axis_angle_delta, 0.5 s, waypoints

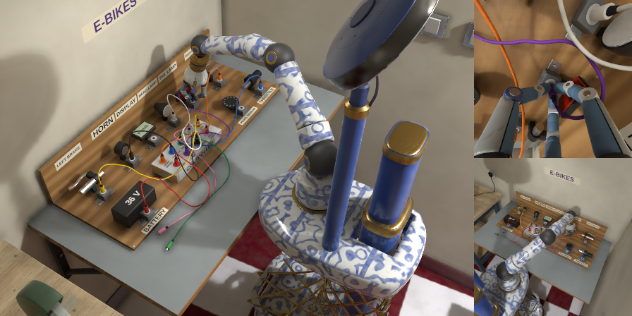R 677 -174 65, 22 2 -98, 98 0 22, 8, tips 0 -13 145, 10 5 145, -10 6 145. Base. Camera -342 1078 1387, 38 -58 -72, -84 -54 -1

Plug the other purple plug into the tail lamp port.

position: -0.1 0.0 -0.6; gripper: 0.0; thumb: 0.0 1.4 -0.7; index: -1.9 -1.0 -1.2; middle: 2.0 -1.1 -1.3
base: 0.0 0.0 0.0
